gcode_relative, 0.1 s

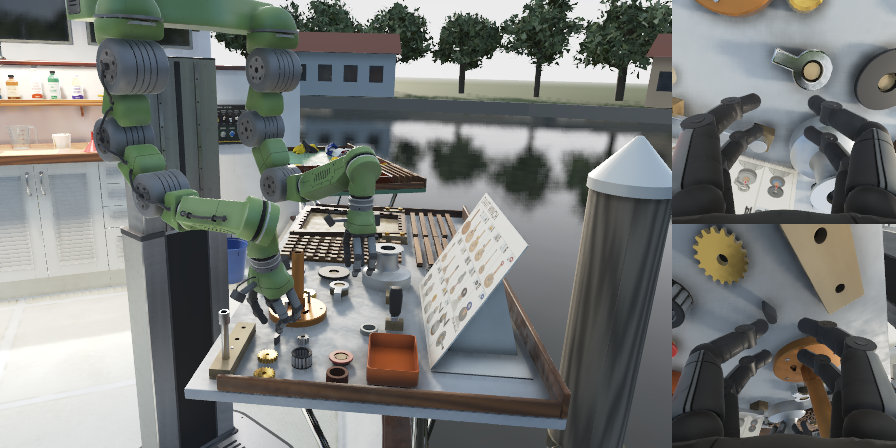R 425 -102 50, -15 31 -94, -99 -4 14, 28, tips 18 -23 147, 18 22 147, -18 22 146, -18 -21 147. L 410 183 85, 0 0 -100, -83 56 0, 46, tips 18 31 146, 18 -31 147, -18 -30 147, -18 30 147. Base. Camera 1178 -772 549, -64 72 -28, 74 67 2

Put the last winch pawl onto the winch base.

T1 G91 G1 X-0.3 Y-2.0 Z1.8 A-3.1 B-0.3 C-8.1 S35.7
T2 G91 G1 X0.0 Y0.0 Z0.0 A0.0 B0.0 C0.0 S45.9
